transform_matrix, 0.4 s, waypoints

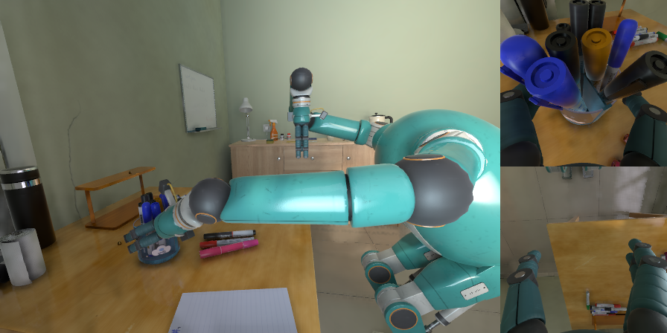R 437 37 183, -1 0 -100, 0 100 0, 126, tips 0 -75 146, 12 74 147, -12 74 147. L 762 418 57, 76 -40 -51, -47 -88 0, 100, tips 0 59 145, 12 -58 146, -12 -58 146. Camera 444 833 303, 22 -95 -21, -98 -21 -5
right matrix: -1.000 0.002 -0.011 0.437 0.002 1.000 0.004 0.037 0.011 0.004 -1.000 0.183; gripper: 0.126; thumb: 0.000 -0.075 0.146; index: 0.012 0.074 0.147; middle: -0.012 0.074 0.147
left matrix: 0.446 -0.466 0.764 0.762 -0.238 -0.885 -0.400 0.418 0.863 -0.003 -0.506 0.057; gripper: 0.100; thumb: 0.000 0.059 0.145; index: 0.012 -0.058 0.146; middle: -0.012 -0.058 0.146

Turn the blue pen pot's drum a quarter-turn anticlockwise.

right matrix: -1.000 0.003 -0.011 0.437 0.002 1.000 0.004 0.037 0.011 0.004 -1.000 0.183
left matrix: 0.446 -0.466 0.764 0.762 -0.238 -0.885 -0.400 0.418 0.863 -0.003 -0.506 0.058; gripper: 0.087; thumb: 0.000 0.054 0.145; index: 0.012 -0.049 0.146; middle: -0.012 -0.049 0.146
